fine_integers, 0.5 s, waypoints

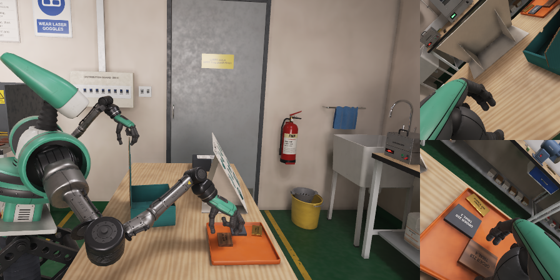R 537 -445 44, 0 1 -100, 85 -52 -1, 62, tips 15 10 124, 24 86 125, 6 87 125, -10 40 66, -21 39 59. L 460 246 224, -1 -1 -100, -79 62 0, 40, tips 16 -19 124, 23 -74 125, 6 -74 125, -10 -41 66, -22 -39 59. Base. Camera -70 -1192 546, 57 80 -20, 82 -58 3
53713,-44518,4425,-27357,-15271,-67,6192,1496,955,12434,2367,8601,12531,641,8694,12507,-955,4038,6568,-2112,3898,5902,45952,24641,22400,13665,-28152,13,3997,1551,-1898,12449,2329,-7379,12548,634,-7411,12495,-1020,-4051,6587,-2170,-3933,5925,0,0,0

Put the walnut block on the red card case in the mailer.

53828,-44243,1552,-27443,-15313,-21,6237,1497,774,12434,2357,8579,12531,644,8575,12506,-957,4044,6633,-2072,3937,5932,45972,24640,22400,13562,-28193,56,4020,1529,-1833,12447,2331,-7373,12549,632,-7456,12492,-1023,-4094,6583,-2157,-3870,5955,18,-8,8
